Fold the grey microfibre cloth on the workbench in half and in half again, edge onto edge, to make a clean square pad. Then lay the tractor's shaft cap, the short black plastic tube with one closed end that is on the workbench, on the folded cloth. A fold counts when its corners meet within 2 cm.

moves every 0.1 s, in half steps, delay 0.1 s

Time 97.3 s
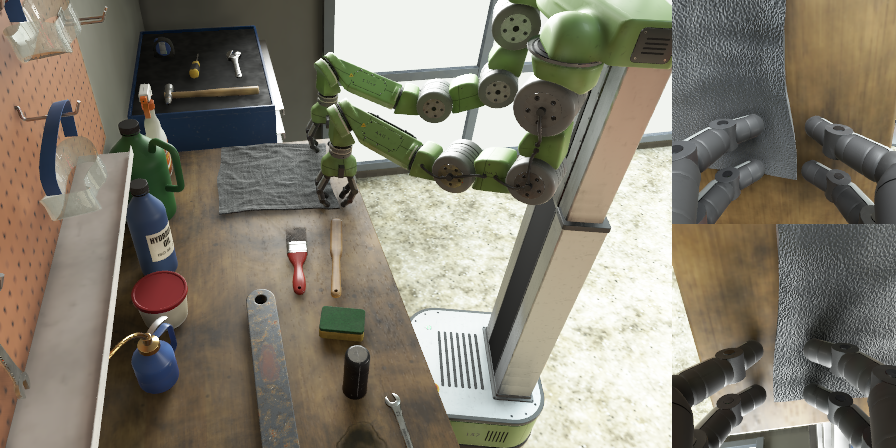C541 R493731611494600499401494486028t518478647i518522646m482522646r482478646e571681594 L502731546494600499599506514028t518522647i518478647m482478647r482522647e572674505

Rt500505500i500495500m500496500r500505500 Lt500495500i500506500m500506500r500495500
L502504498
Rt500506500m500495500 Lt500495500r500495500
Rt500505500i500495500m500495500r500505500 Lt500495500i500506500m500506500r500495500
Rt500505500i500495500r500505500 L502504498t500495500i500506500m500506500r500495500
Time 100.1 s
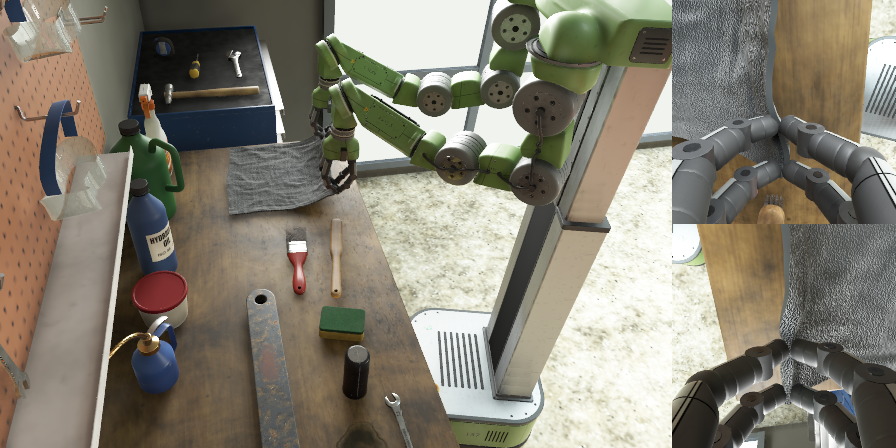C541 R494715609494600499401494486000t518497647i518512647m482511647r482495647e570675593 L503715544494600499599506514000t519504646i518488646m482491647r482506647e572668505

R509406487503500508500 L511408487509500511500e515488487
R509410487503500510500 L509412487509500515500e515502487
R499424486501500508500 L499426484507500513500
R485448485 L485450483506500506500
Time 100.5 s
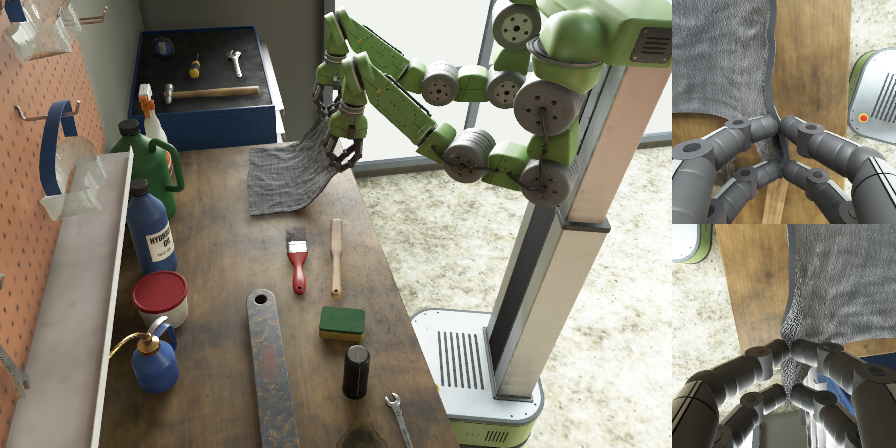C541 R495695606488599501402488486000t518497647i518512647m482511647r482495647e572667592 L505695541485599506598514514000t519504646i518488646m482491647r482506647e575664502

R467502488499500492500 L467504488497500492500
R450552492497500484500 L450552492490500477500
R440574494497500484500 L440572496490500477500
R438572492499500488500 L438572496491500483500
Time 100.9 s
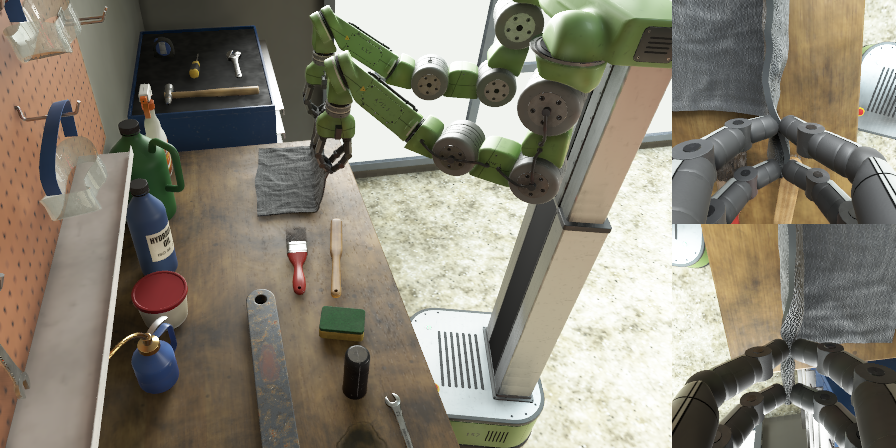C541 R487699604495600500401495486000t518497647i518512647m482511647r482495647e563663592 L497699539494600503599505513000t519504646i518488646m482491647r482506647e568660504

R445562490500500494500 L442564492
R453552491 L451552488500500498500
R463540489500500502500e478508500 L463540489e462520505
R473528492e472478500 L473530492
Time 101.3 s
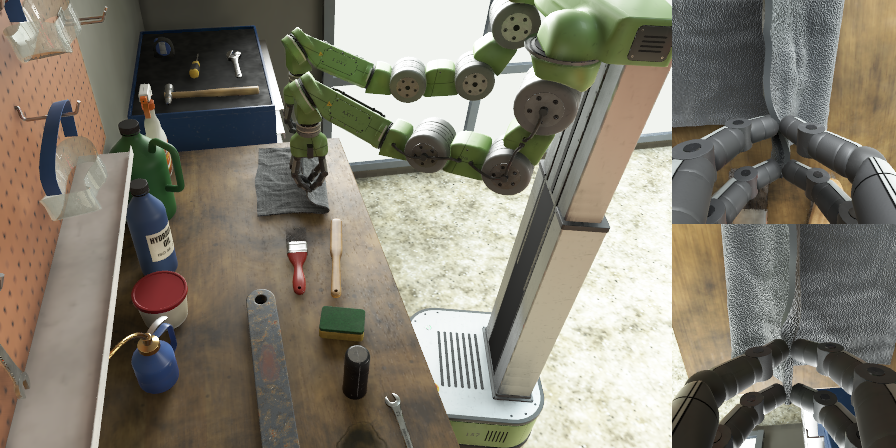C541 R475712602501600500401501486000t518497647i518512647m482511647r482494647e551665592 L484712537501600500599499513000t519504646i518488646m482491647r482506647e555661507

R484516497 L486516497
hold
hold
hold
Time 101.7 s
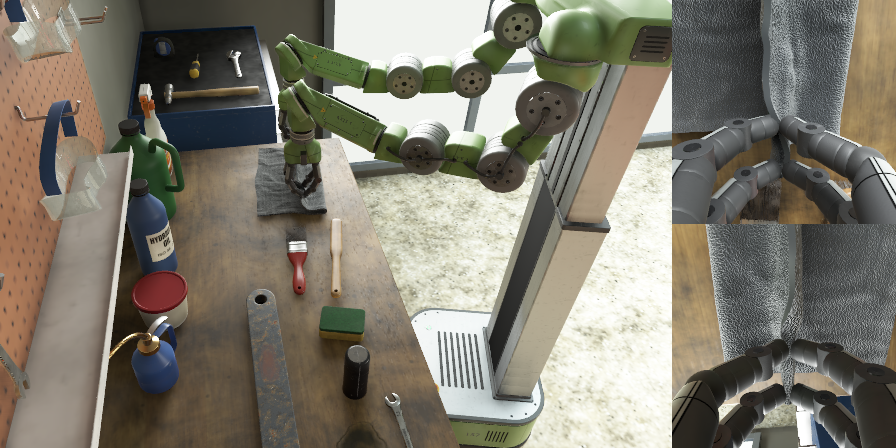C541 R472715602501600500401501486000t518497647i518512647m482511647r482494647e548662592 L481715537501600500599499513000t519504646i518488646m482491647r482506647e552663507

hold
R502498498
R494504498502502504500 L490504497502500502500
R476512498501502512500 L470514496502502506500
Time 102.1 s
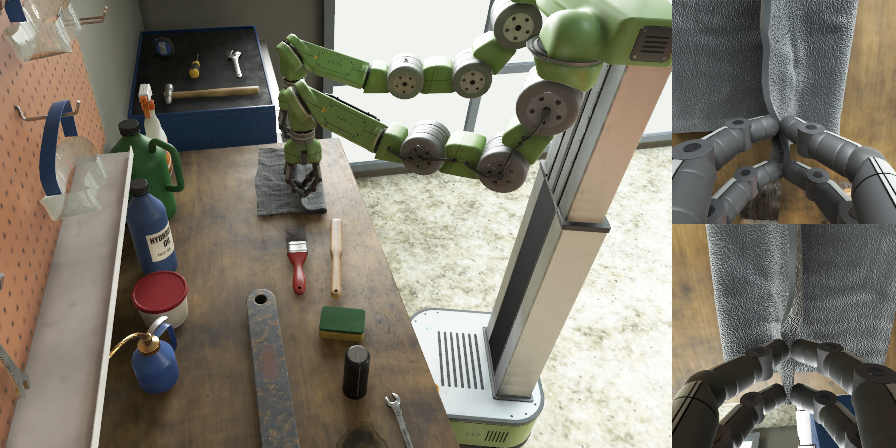C541 R471715602500600500401500486000t518497647i518512647m482511647r482494647e548662592 L481715537500600500599500513000t519504646i518488646m482491647r482506647e552663507

R464520497501502516500 L454520495503502510500
R458524497503504520500 L448524494505504512500
R458526495503504520500 L446528494505504512500
R460528495501504520500 L448530494503504512500
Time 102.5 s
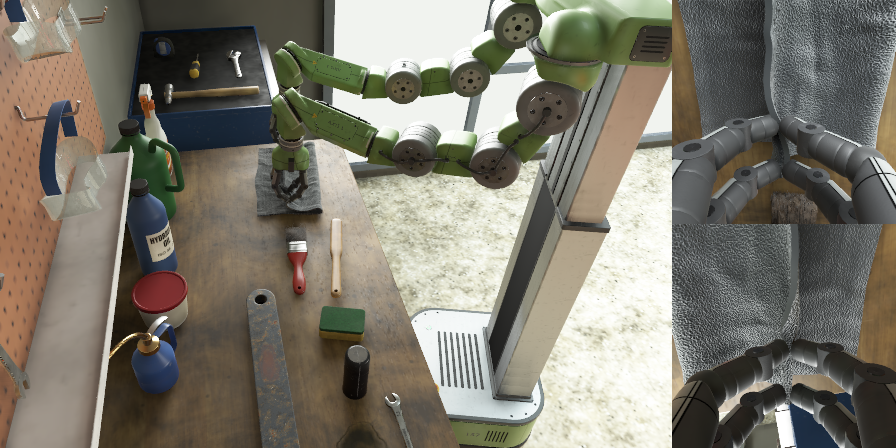C541 R463720601488599501401488489000t518497647i518512647m482511647r482495647e547665592 L470720536494600503599506511000t519504646i518488646m482491647r482506647e548664507

R464530495501504516500e498508500 L456530495501502510500e474508500
R472532498t500531478r500541468 L470530496502502506500
R484524497 L484524497
R494508498 L494510498
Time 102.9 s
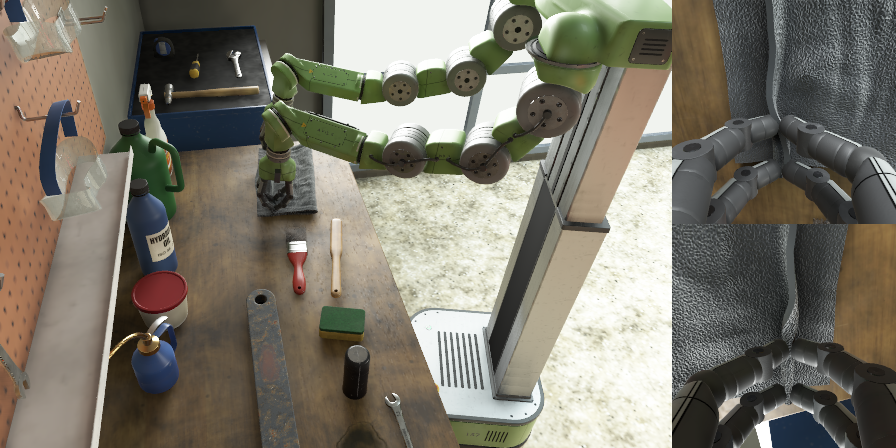C541 R455727601480598502402480491000t518497647i518512647m482511647r482495647e545667591 L461727535489599504599511509000t519504646i518488646m482491647r482506647e542665507

hold
hold
R506498498500500502500
hold
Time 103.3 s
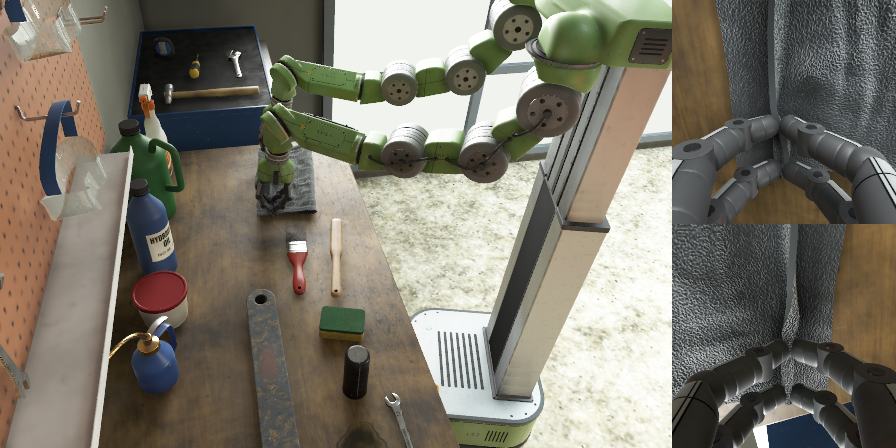C541 R454728601479598502403480491000t518497647i518512647m482511647r482495647e545667591 L461728535488599504599511509000t519504646i518488646m482491647r482506647e542665507

hold
hold
R502496500t500528481i500459473m500461474r500537472 L502498498t500474482i500539474m500540472r500462472
R502492500t500511491i500476487m500478487r500519487 L502494498t500490492i500523488m500522487r500480487
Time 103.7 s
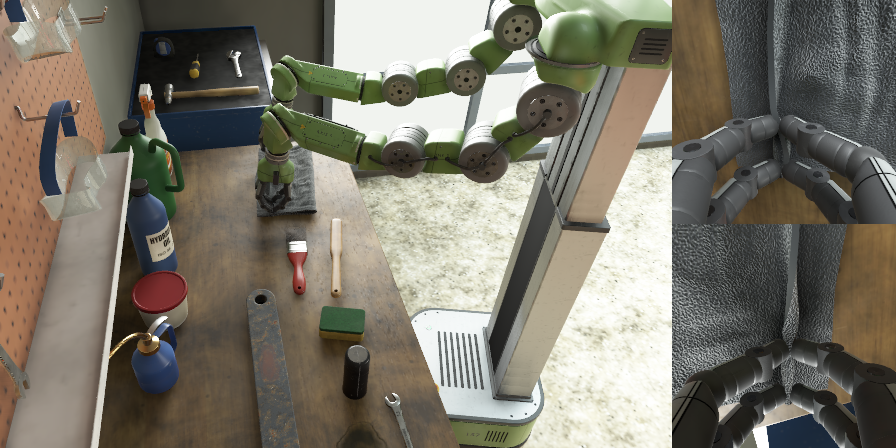C541 R455728601479598502403479491000t518497647i518512647m482511647r482495647e545667591 L461728535488599504599511509000t519504646i518488646m482491647r482506647e542665507

R502486498t500491498i500499497m500500498r500495498 L504488498t500509499i500500498m500498497r500504498
R502480498t500484500i500508500m500509500r500486500 L504480498t500515500i500491500m500489499r500513500
R504470498t500484501i500511501m500511501r500485501 L502470498t500516501i500488501m500488500r500514500
R504460498t500488501m500511501r500487501 L502460498m500488501r500514501
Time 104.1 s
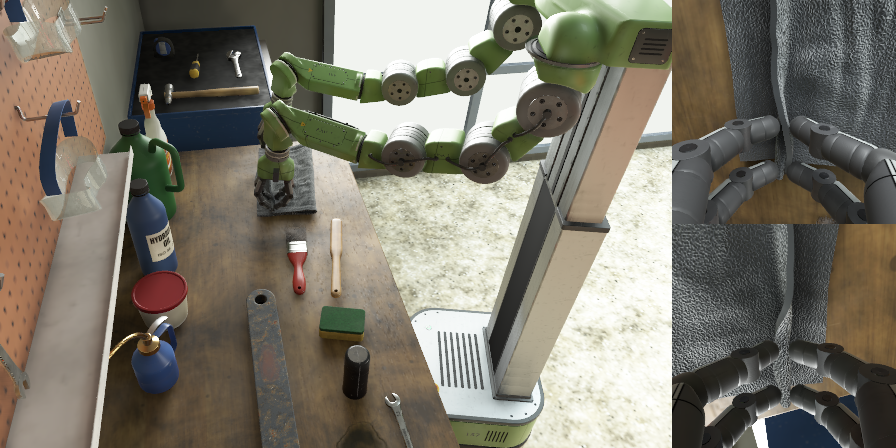C541 R454725601479598502403479491012t518486646i518514646m482514646r482487646e545666591 L461725535488599504599511509012t519514646i518486645m482486645r482513646e542665507

R502450500t500496500i500504500m500505500r500495500 L502448498t500503501i500496501m500495501r500505501
R502446498t500501500m500501500 L502444498t500499500m500499500
R502464498r500501500 L502464500m500502500r500498500
R504486498
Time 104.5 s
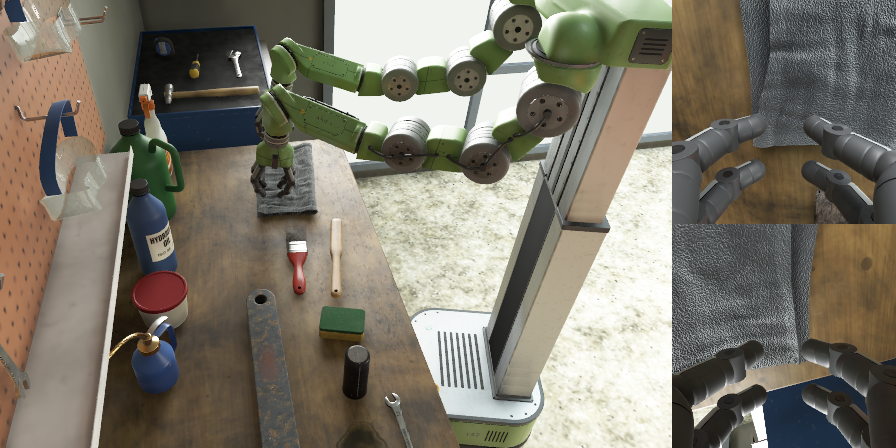C541 R454715601479598502403479491025t518479647i518520646m482521646r482479646e545664591 L461715535488599505599512509025t519521647i518479647m482479646r482521647e542661507

L502498498m500501500
L502498498
R502500498500498500500t500497500i500503500m500503500r500497500 L504496494t500503500i500497500m500497500r500503500
R504498500502490498500t500495500i500505500m500504500r500495500 L512490477t500509500i500491500m500491500r500509500
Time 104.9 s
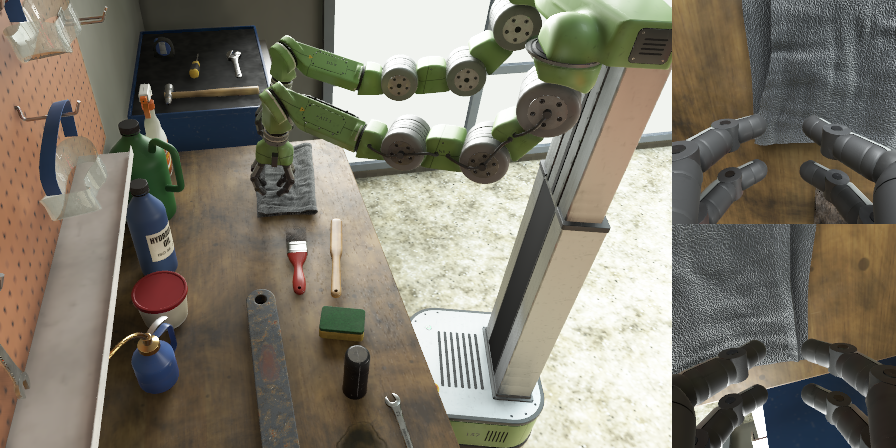C541 R454714601479598502403479491024t518480647i518520646m482521646r482479646e544663591 L461714535488599504599511509025t519520646i518480647m482480646r482520646e541660507

R506498502502482496500m500504500r500496500 L521484453t500514500i500486500m500486500r500514500
R506496502502474496500 L529478432500500498500t500517500i500483500m500482500r500517500
R508496503504468496500 L534472418t500518500i500482500m500481500r500519500
R508498503504466496500 L537468408498500496500t500517500i500482500m500482500r500518500
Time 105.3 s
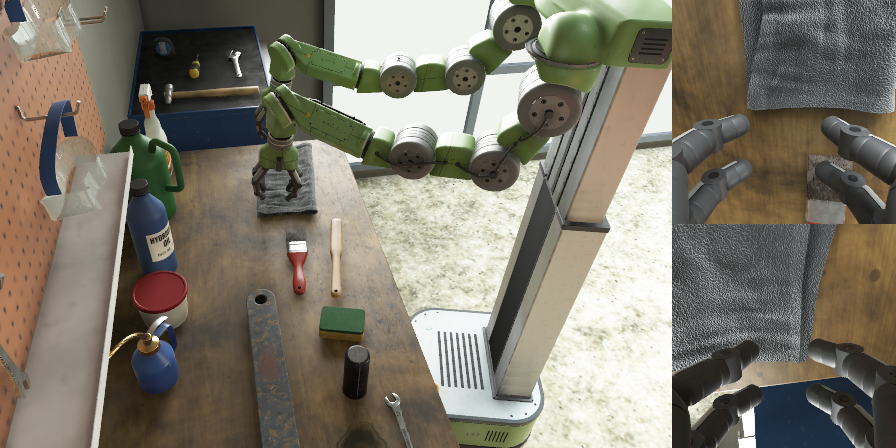C541 R455714602481598500405482475034t518475647i518525646m482525646r482475647e543662592 L465711524488599505599511509055t519536647i518465647m482465647r482535647e545662502

R508498505502464494500 L539468407r500513500
R508498507502464494500 L539470407498498496500m500493500e523504462
R508498507502464496500 L539470407
R508498505502464496500 L537468406498500496500
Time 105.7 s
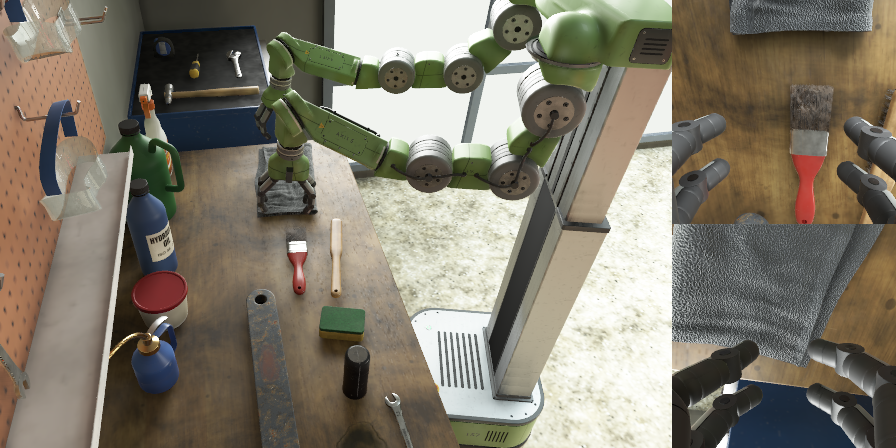C541 R456714603486599498415487450034t518475647i518525646m482525646r482475647e542659593 L473704504490599504599510510083t519550647i518450647m482451647r482550647e552664493

R508498505502464496500 L537468404
R508500505500466496500 L539470405498500496500
R506498504500466496500 L539472407498500494500
R508498505500464496500 L539478405
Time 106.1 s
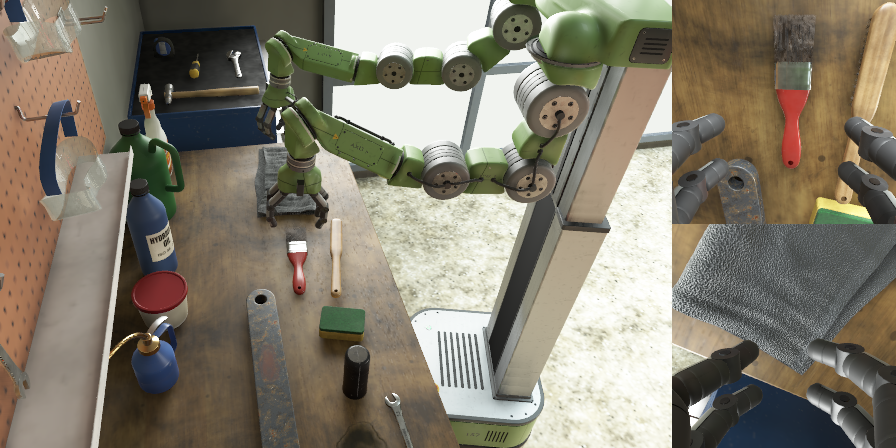C541 R457715604489599496431489429034t518475647i518525646m482525646r482475647e541656595 L481697483492600504599508509084t519550647i518450647m482450647r482550647e559662485

R508498507500464498500 L539484403496500496500
R508500507500464498500 L539492403
R508498505500464498500 L541498403498500496500
R508498505498464498500 L541502405498500496500
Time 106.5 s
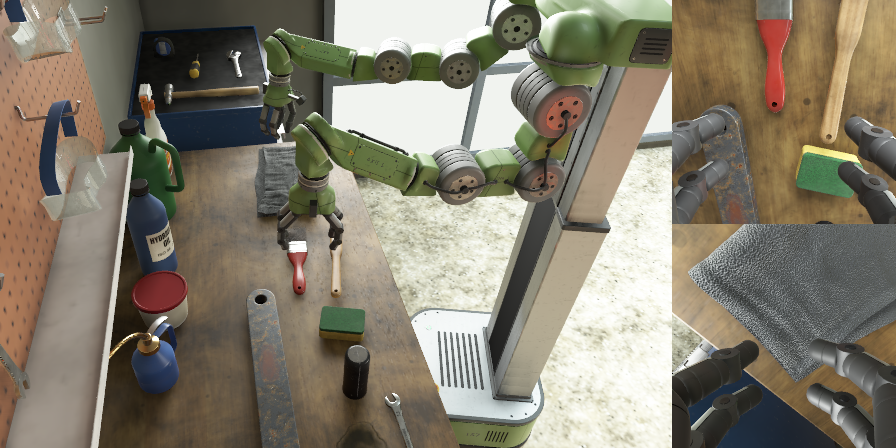C541 R458715605493600493453491412034t518475647i518525646m482525646r482475647e539653596 L489695462494600502599506509084t519550647i518450647m482450647r482550647e563659478

R508502505498464498500 L539502403
R508500507498464498500 L539502405498500498500
R508500507498464498500 L539502405498500496500
R508502507498464498500e489494507 L541502405e497496480
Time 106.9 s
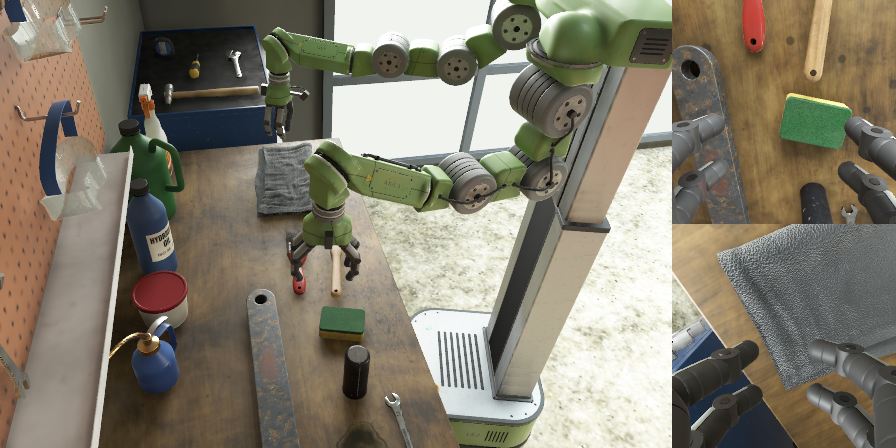C541 R459715606497600490479490403034t518475647i518525646m482525646r482475647e538650598 L498695441496600502600504509084t519550647i518450647m482450647r482550647e567659470

R508504505498466498500 L541502405498500498500e505490464
R508506505498468500500 L539500405498500496500e501488462
R508508505496470500500e493496508 L539498407e497484460
R508522505498480500500 L536502412496500498500e499488462
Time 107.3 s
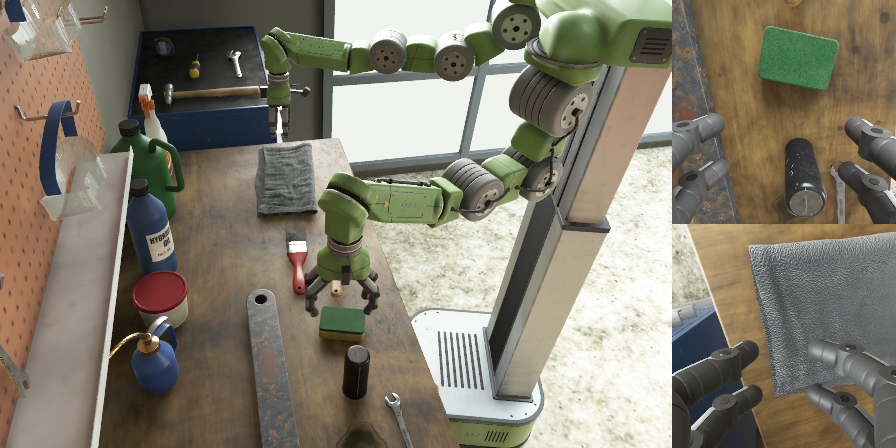C541 R460716607501599489504489401034t518475647i518525646m482525646r482475647e536648599 L506696420499600502600501509084t519550647i518450647m482450647r482550647e568657462

R504526502500490500500 L532500422e500486466
R504518500e494498500 L526498440498500498500e496492472
L519498459e496498478
L511500481
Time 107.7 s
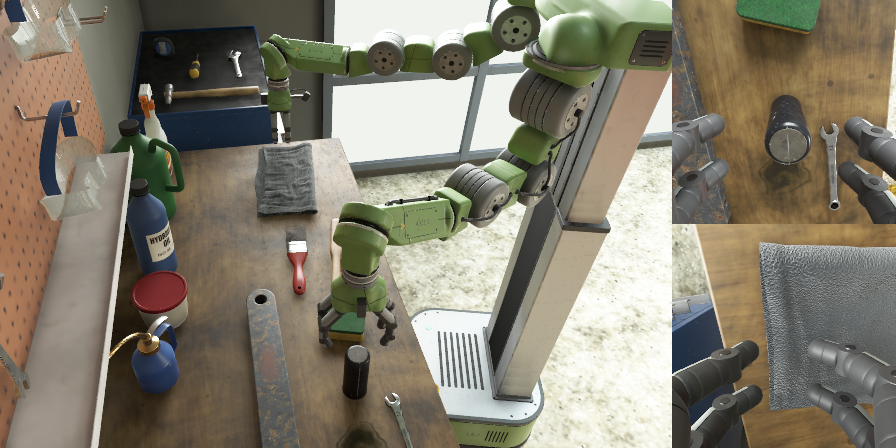C541 R461721607502599488512488401034t518475647i518525646m482525646r482475647e535649600 L513697404501600501600499509084t519550647i518450647m482450647r482550647e568654454

L506498496
hold
hold
hold
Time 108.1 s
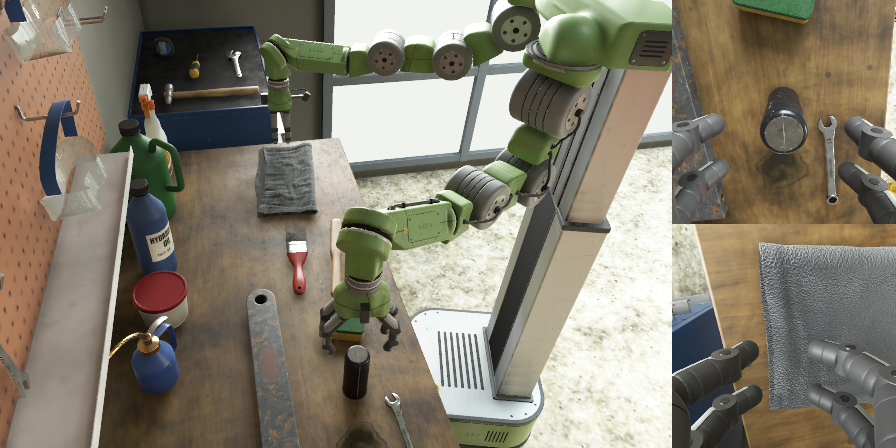C541 R461721607502599488511488401034t518475647i518525646m482525646r482475647e535649600 L513697402500600501600499509084t519550647i518450647m482450647r482550647e568654453

hold
R506498502 L502498502
L502498504
hold
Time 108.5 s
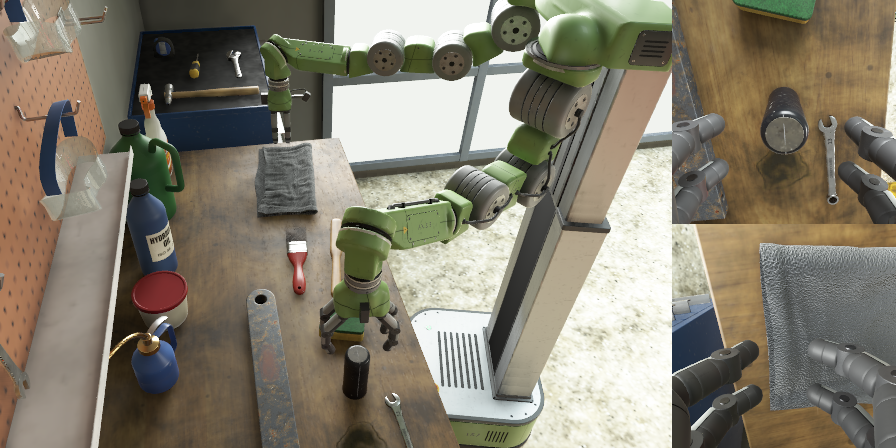C541 R461721607502599488511488401034t518475647i518525646m482525646r482475647e535649600 L513697402500600501600499509084t519550647i518450647m482450647r482550647e568654453

hold
hold
R504520500
R504540498
R504544498
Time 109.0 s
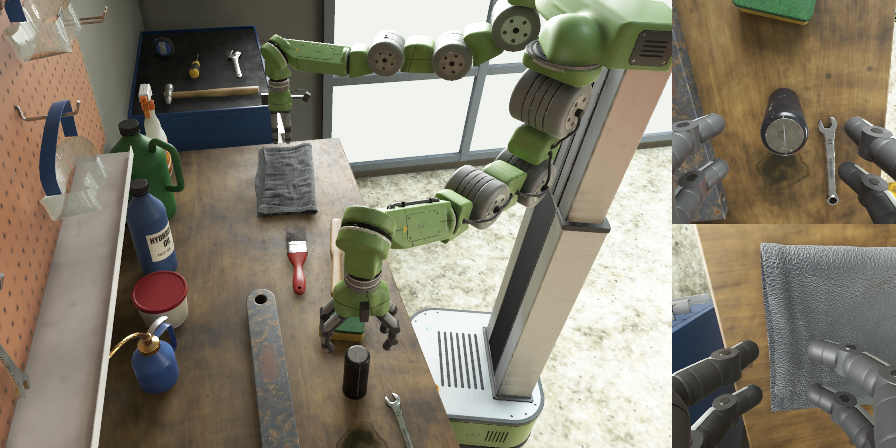C541 R461723608502599488511488401034t518475647i518525646m482525646r482475647e535650600 L513696403500600501600499509084t519550647i518450647m482450647r482550647e568654453

R504536498
R504520500
R506504500
hold
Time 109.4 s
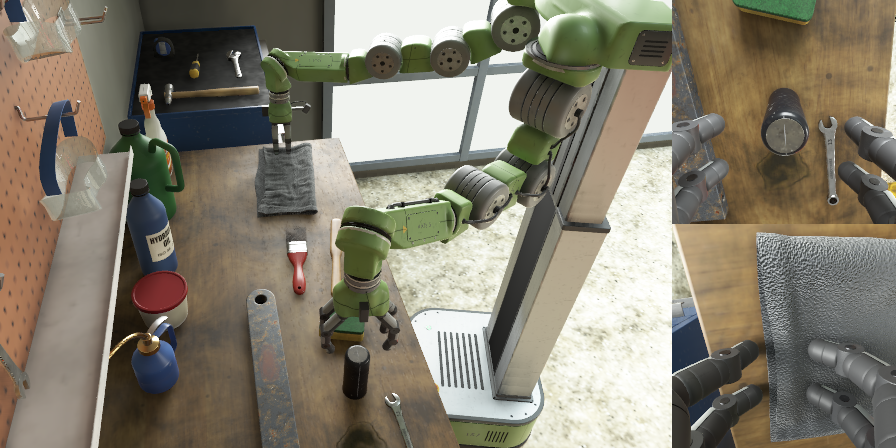C541 R461731607502599488511488401034t518475647i518525646m482525646r482475647e534652600 L513697403501600501600499509084t519550647i518450647m482450647r482550647e568654453

hold
hold
R504502500
R504506500
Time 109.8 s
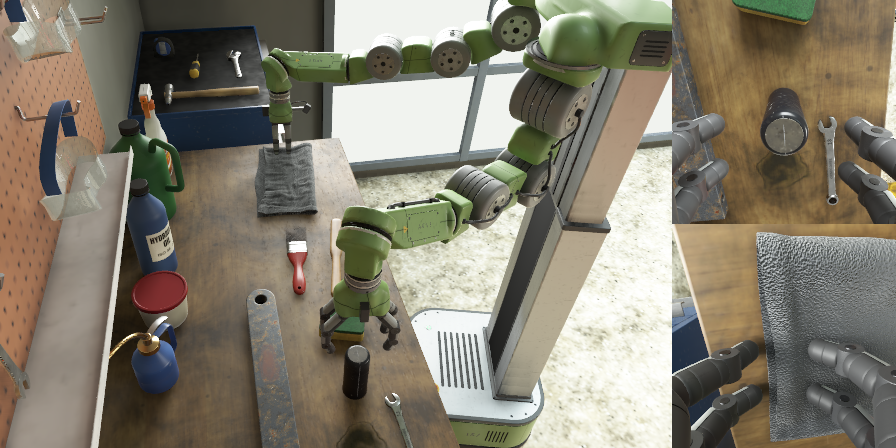C541 R461731607502599488511488401034t518475647i518525646m482525646r482475647e534652600 L513697403500600501600499509084t519550647i518450647m482450647r482550647e568654453

R504506498
R506508498
hold
Ri500500501r500499500
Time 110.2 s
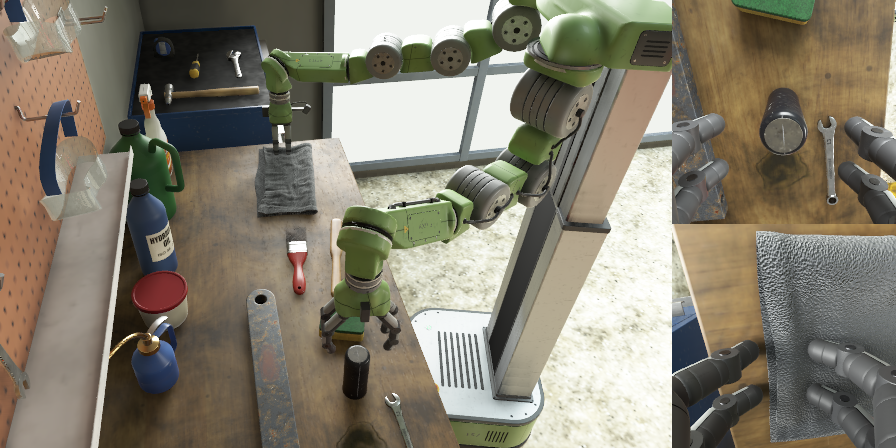C541 R461731607502599489511488401034t518475646i518525646m482525646r482476646e534652600 L514696403500600501600500509084t519550647i518450647m482450647r482550647e568654453

Rt500499500
Rm500501501r500499501
Rt500502500i500498500m500498500r500502500
R506508500t500504500i500495500m500496500r500504500
Rm500495500
Rt500504500i500495500m500495500r500504500
Rt500504501i500494500m500495500r500504501
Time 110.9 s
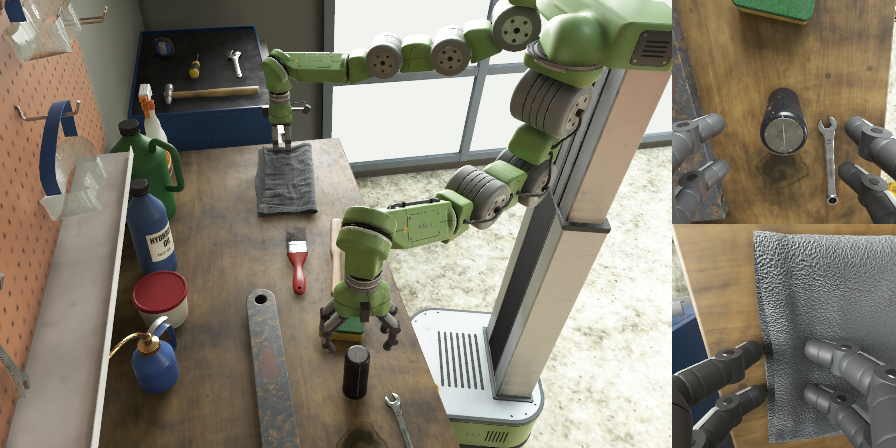C541 R461731607502599488511488401028t519479646i518522647m482522647r482479646e534652600 L513697403500600501600500509084t519550647i518450647m482450647r482550647e568654453

R508510501m500495500r500504501
Rt500504500i500494500m500495500r500504500
Rt500505500i500494500m500495500r500505500
R508510503t500506500i500494500m500494500r500506500
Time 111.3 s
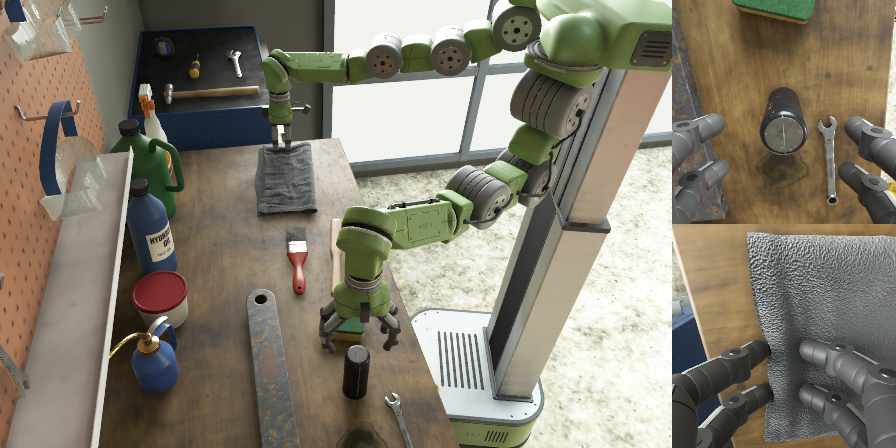C541 R461731607502599488511488401020t519483647i518519647m482519647r482482647e534652600 L513697402500600501600500509084t519550647i518450647m482450647r482550647e568654453

Rt500505500i500497500
Rt500505500i500499500m500494500r500505500
R508508505t500505500m500494500r500506500
Rt500505500i500499499m500496499r500506500
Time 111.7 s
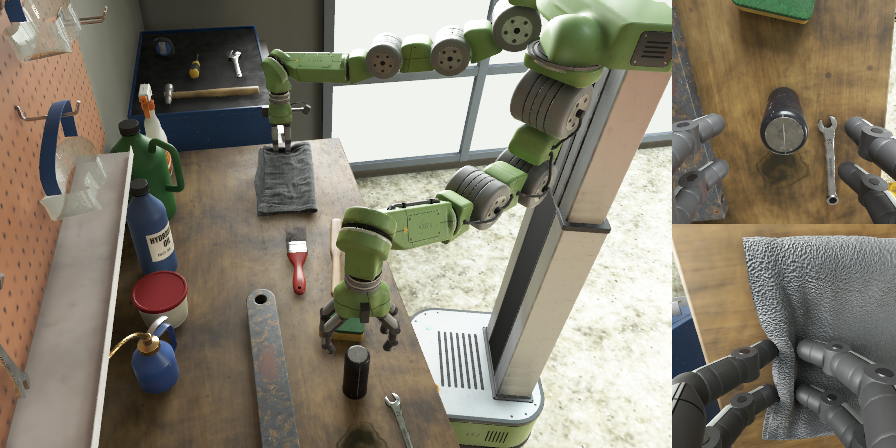C541 R461731606502599488511487401013t519489647i518517647m482516647r482488647e534652600 L513697402500600501600500509084t519550647i518450647m482450647r482550647e568654453

Rt500506500m500498499r500506500
Rt500506500r500507500
Rt500506499m500498499r500507499
Rt500506499i500499500m500498499r500508499
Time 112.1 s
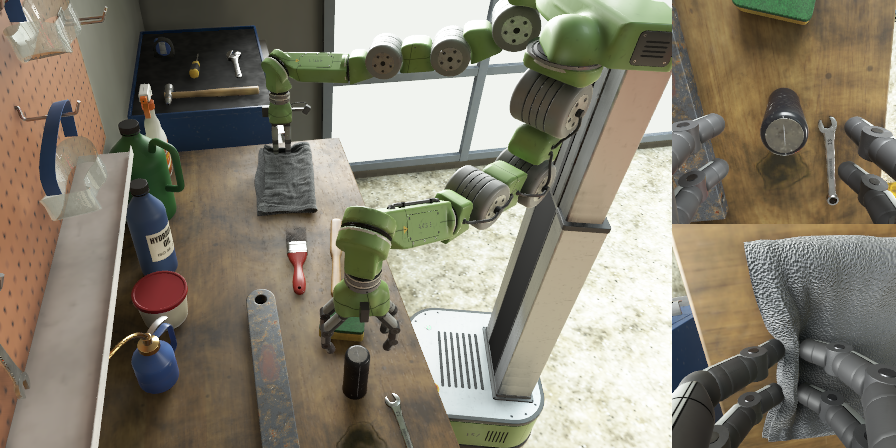C541 R461731607502599488511487401008t519494648i518519647m482517647r482493648e534652600 L513697403500600501600499509084t519550647i518450647m482450647r482550647e568654453

Rt500512494i500482494m500481493r500518491
Rt500522486i500466483m500466482r500532478
Rt500530478i500455472m500454470r500542465 L502498502
R506508500m500457472r500541466
R506508502i500458474
Rt500529480
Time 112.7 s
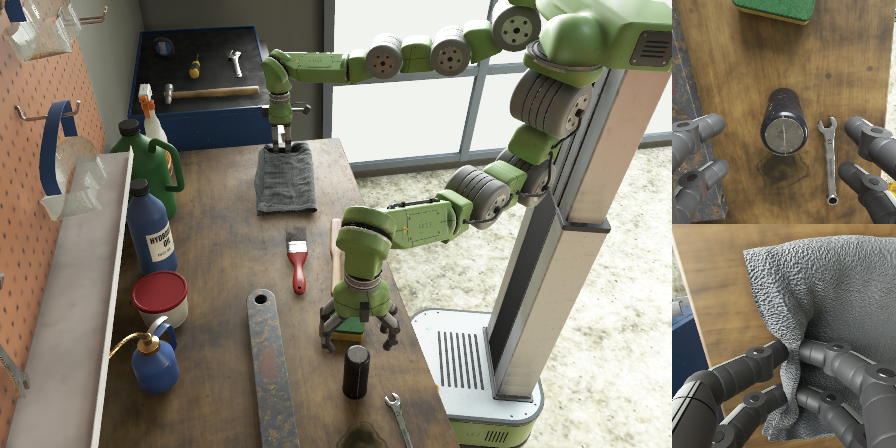C541 R461731607502599488511488401003t519498646i518516646m482514646r482497647e534652600 L513697403500600501600500509084t519550647i518450647m482450647r482550647e568654453

Rr500540467
hold
R506504500
R507486492500500502500
R509462483502500506500
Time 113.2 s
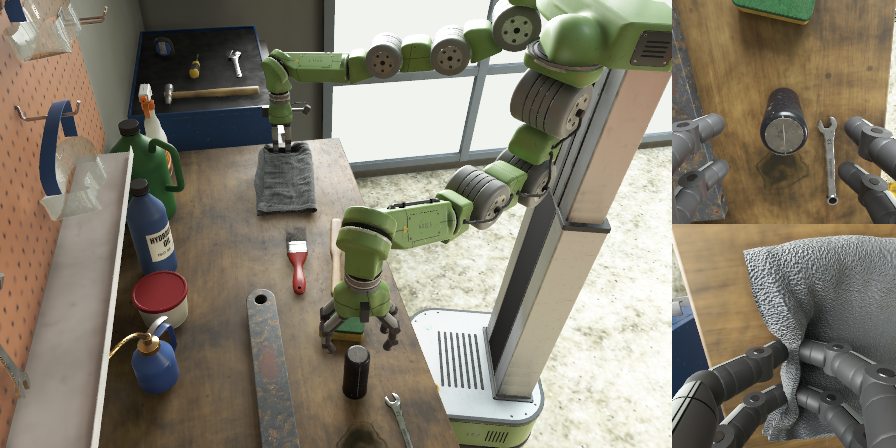C541 R461731607502599488511488401003t519498646i518516646m482514646r482497647e534652600 L513697403500600501600499509084t519550647i518450647m482450647r482550647e568654453

R510438473503500508500
R510426467502500506500
R509426457502500504500
R508430448
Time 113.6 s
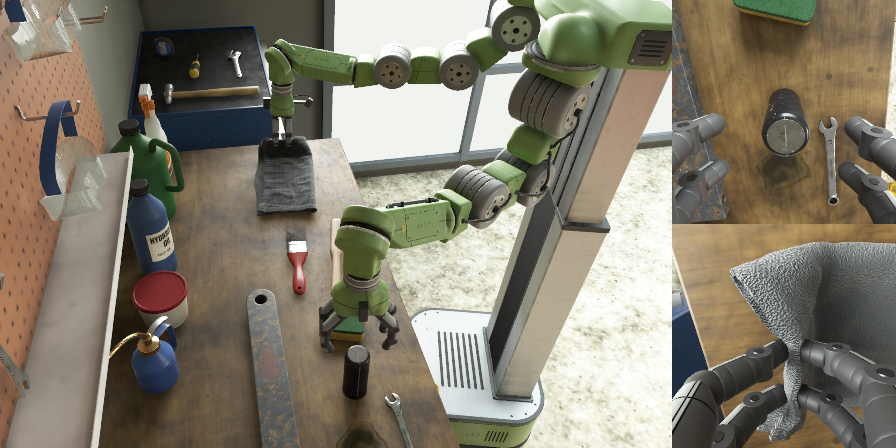C541 R462720601497599489512490401002t519498646i518516646m482514646r482497647e540657596 L513696403501600501600499509084t519550647i518450647m482450647r482550647e568654453

R508438444
R506444440502500498500
R507456432
R509468426502500498500
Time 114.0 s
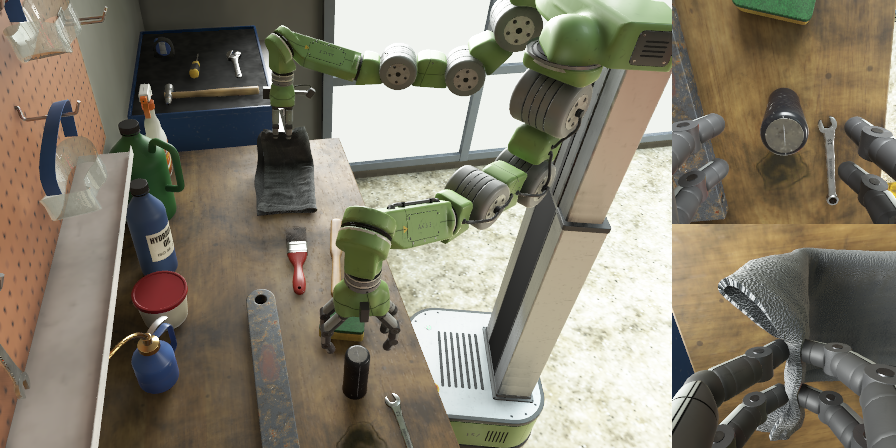C541 R463706589496599491512491401002t519498646i518516646m482514646r482497647e542654589 L513697403501600501600499509084t519550647i518450647m482450647r482550647e568654453

R512488423502500500500
R512506421502500502500e507506460
R510520422502500504500
R509530426502500504500
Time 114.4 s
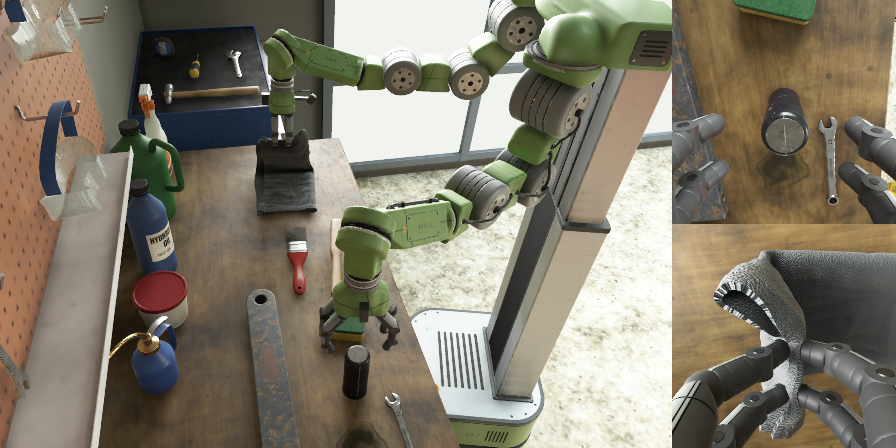C541 R464703572496600493512493401002t519498646i518516646m482514646r482496647e543654581 L513697403501600501600499509084t519550647i518450647m482450647r482550647e568654453

R509540430502500504500
R509546434502502504500
R511548437502500504500
R508544442502500504500
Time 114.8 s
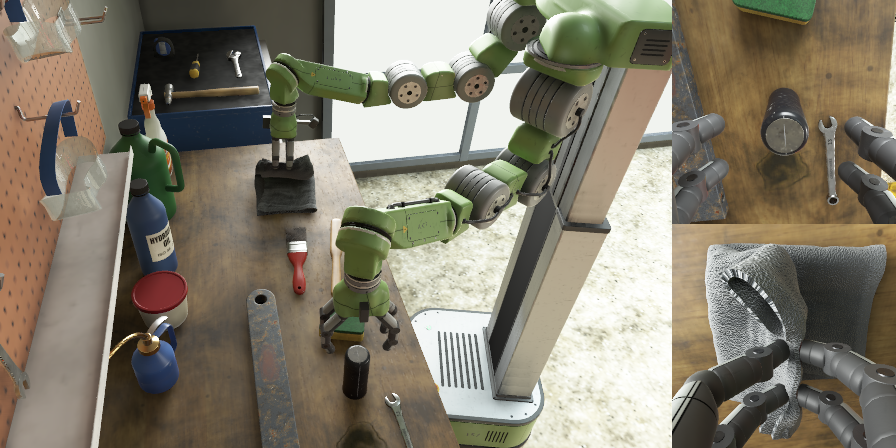C541 R466712556493600495511496401002t519498646i518516646m482514646r482496647e546659573 L513697403501600501600499509084t519550647i518450647m482450647r482550647e568654453

R507534454502500504500
R506524468
R505514484
hold
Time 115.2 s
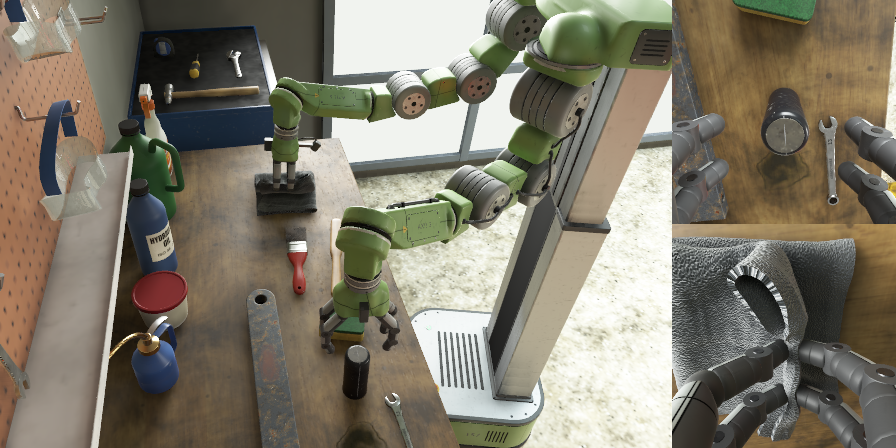C541 R467720545491600497512498401002t519497646i518516646m482514646r482496647e547663568 L513697403500600501600499509084t519550647i518450647m482450647r482550647e568654453

hold
hold
hold
hold
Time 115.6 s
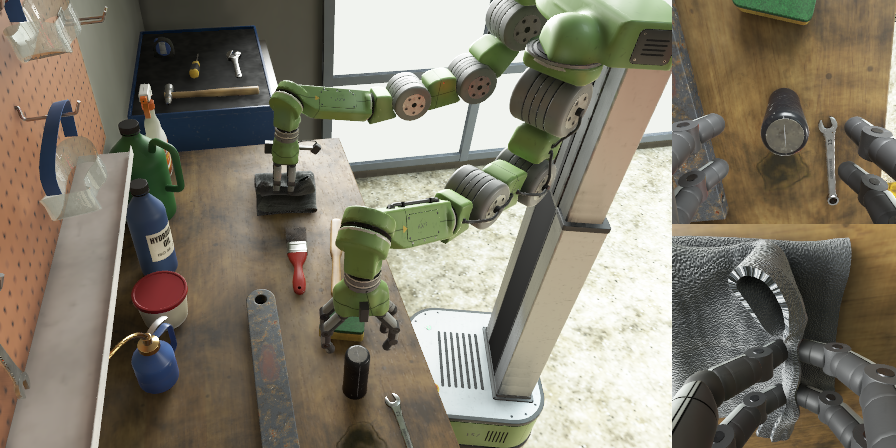C541 R467721544491600496512497401002t519498646i518516646m482514646r482496647e547664567 L513697403501600501600499509084t519550647i518450647m482450647r482550647e568654453

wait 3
R502508496502496502500
R503516490502494502500
R503518488500494502500
R503514490500494504500
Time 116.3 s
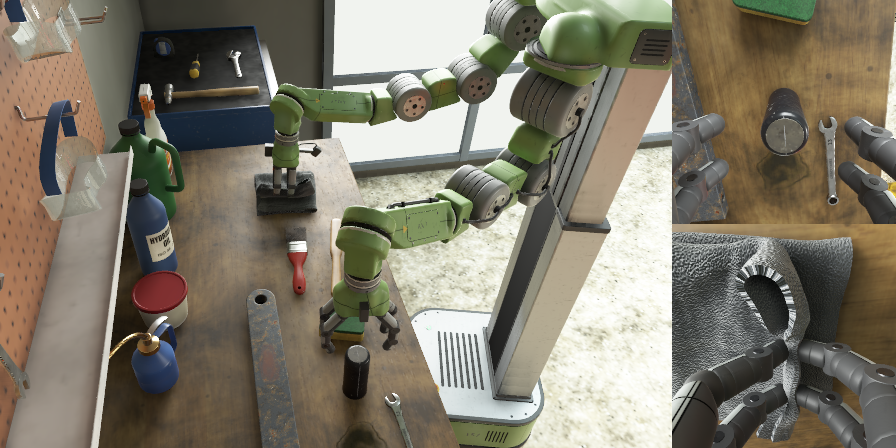C541 R467723543490599497514498401002t519497646i518516646m482514646r482496647e548664567 L513697403500600501600499509084t519550647i518450647m482450647r482550647e568654453

R502508496
hold
hold
R504496502t500528480m500459473
R504494502t500519487i500468483m500468482r500529478
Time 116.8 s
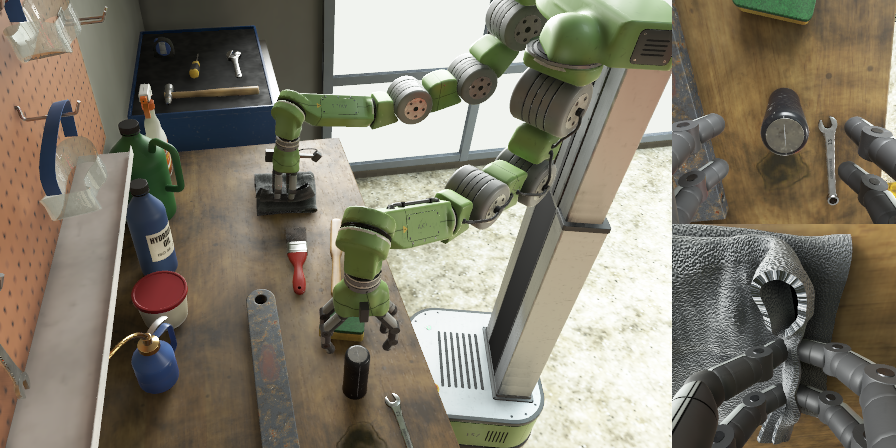C541 R467725542489599497517498401002t519498646i518516646m482514646r482496647e548666566 L513697403500600501600499509084t519550647i518450647m482450647r482550647e568654453

R502488502t500499496i500487495m500488495r500505493
R502480502t500485500i500502500m500504500r500486499
R502470502t500483500i500506501m500508501r500484500
R504460500t500485501i500508502m500510502r500485501
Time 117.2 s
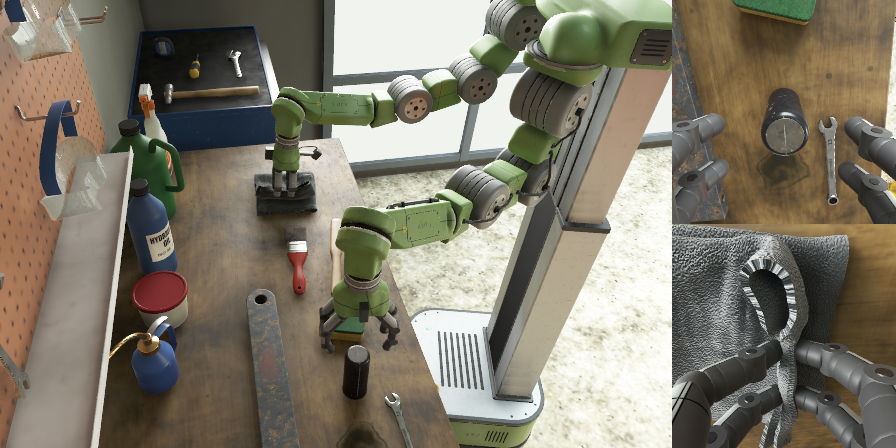C541 R467722542489599497517498401006t519491645i518514645m482512645r482492646e548665566 L513697403501600501600499509084t519550647i518450647m482450647r482550647e568654453

R502448502t500492501m500506502r500491501
R502446502t500499501i500502501m500502501r500498501
R502464502t500502500m500499500r500501500
Ri500499500r500502500
